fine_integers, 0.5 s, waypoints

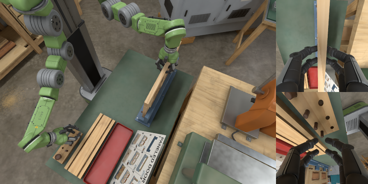R 320 -545 77, 23 44 -87, -89 46 0, 17, tips 18 -17 146, 18 16 146, -18 17 147, -18 -17 146. L 640 -20 314, 4 0 -100, 100 0 4, 15, tips 19 15 145, 18 -16 145, -18 -16 145, -18 15 145. Base. Camera 712 -497 972, -19 38 -91, 88 47 1
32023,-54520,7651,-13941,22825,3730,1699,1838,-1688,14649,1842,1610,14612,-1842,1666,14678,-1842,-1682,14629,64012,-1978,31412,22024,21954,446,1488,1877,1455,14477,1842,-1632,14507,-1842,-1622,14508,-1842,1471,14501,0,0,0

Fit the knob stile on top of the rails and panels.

32168,-54226,6832,-13941,22826,3732,1735,1838,-1630,14660,1842,1642,14623,-1842,1635,14667,-1842,-1691,14624,63954,-1966,31124,22029,21998,407,18,1877,156,13977,1842,469,13606,-1842,480,13607,-1842,-527,13701,17,0,1
